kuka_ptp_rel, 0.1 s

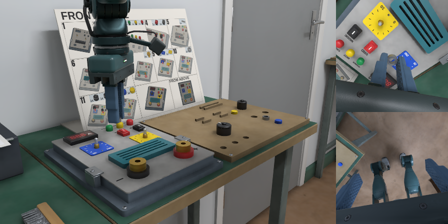R joints 113 26 -91 99 -68 95 -105, 412 -63 270, 0 0 -100, 0 -100 0, 110. L joints 38 111 -64 99 104 -65 58, 265 597 78, 0 0 -100, -94 35 0, 17. Torso joints 366. Base. Camera -338 581 269, 94 -14 -30, -15 -99 -1

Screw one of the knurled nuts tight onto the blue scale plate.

L: PTP_REL {A1 -0.10, A2 -0.16, A3 -1.40, A4 -2.11, A5 1.08, A6 0.88, A7 -0.02}
L: GRIP(0.0)
